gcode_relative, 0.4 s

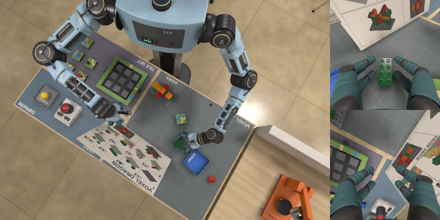R 440 -157 157, 0 0 -100, 99 14 0, 46, tips 19 -31 131, 19 31 131, -19 31 131, -19 -31 131. L 521 187 34, 33 -69 -64, -90 -44 1, 38, tips 19 27 131, 19 -27 131, -19 -30 131, -19 29 132. Base. Camera 510 110 1115, -15 -4 -99, -20 98 -1

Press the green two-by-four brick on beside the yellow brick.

T1 G91 G1 X0.0 Y0.0 Z0.0 A0.0 B0.0 C0.0 S45.8
T2 G91 G1 X0.0 Y0.0 Z0.0 A0.0 B0.0 C0.0 S23.4
T2 M100 (thumb) 0.0 -3.2 0.1
T2 M100 (index) 0.0 3.8 0.0
T2 M100 (middle) 0.0 2.8 0.3
T2 M100 (ring) 0.0 -1.1 0.2
